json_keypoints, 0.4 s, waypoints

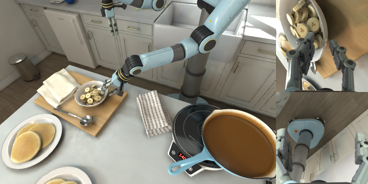R 516 -241 186, 0 0 -100, 0 -100 0, 104. L 657 166 84, 64 -23 -74, -69 26 -68, 28. Camera 630 730 680, -15 -64 -75, -95 31 -7
{"right": {"points": [515.8, -240.8, 305.7, 515.9, -178.9, 185.6, 515.9, -302.9, 185.7]}, "left": {"points": [580.5, 194.4, 172.7, 640.0, 172.5, 68.0, 673.5, 160.1, 100.8]}}

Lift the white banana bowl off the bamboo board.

{"right": {"points": [515.6, -240.8, 305.7, 515.7, -178.8, 185.6, 515.6, -302.8, 185.7]}, "left": {"points": [591.4, 189.3, 151.1, 651.3, 167.5, 46.5, 684.6, 155.1, 79.4]}}
